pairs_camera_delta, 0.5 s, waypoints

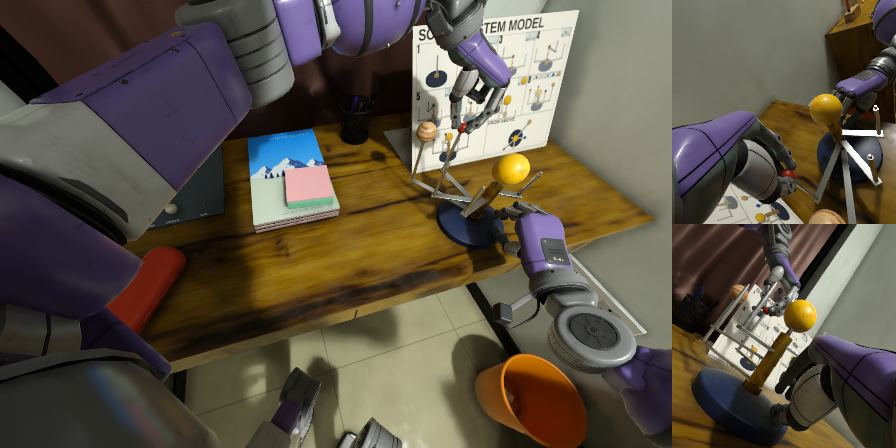R 324 0 461, 8 -22 97, 7 -97 -23, 13, tips 16 34 124, 21 61 126, 4 62 126, -12 62 122. L 242 -191 439, 2 60 80, -97 -17 15, 8, tips 15 -36 124, 25 -58 126, 6 -60 125, -10 -43 56. Base. Head 30 55. Camera 418, 0 -57 -82

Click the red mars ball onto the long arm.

R: position x=+0 y=-2 z=-3 rotation rx=-0.3 ry=+0.0 rz=+0.0 grip=+12 thumb thumb_x=-2 thumb_y=-12 thumb_z=+2 middle middle_x=+0 middle_y=-1 middle_z=+0 ring ring_x=+0 ring_y=+0 ring_z=+0 | L: position x=+0 y=+1 z=+3 rotation rx=+0.0 ry=+0.0 rz=-0.1 grip=-8 thumb thumb_x=+2 thumb_y=-20 thumb_z=-7 index index_x=-3 index_y=+11 index_z=-4 middle middle_x=-1 middle_y=+10 middle_z=-5 ring ring_x=+0 ring_y=+0 ring_z=+0 | base forward=+0 left=+0 turn_left=+0.0
